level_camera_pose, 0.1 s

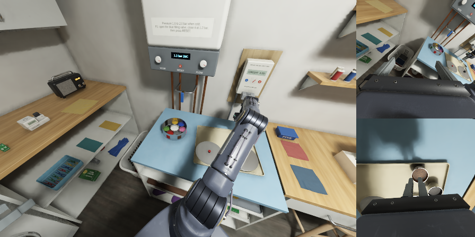R 441 627 610, 0 100 -1, 99 0 -13, 12. L -454 400 82, 14 41 90, 94 -35 1, 110. Base. Head -41 41. Camera 1488, 0 66 75, 100 0 0
R610657403500600499599500487012 L387600270514541590594465501110 B500500500 E500500

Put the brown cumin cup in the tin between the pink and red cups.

R613658403500600500599500487012 E501500
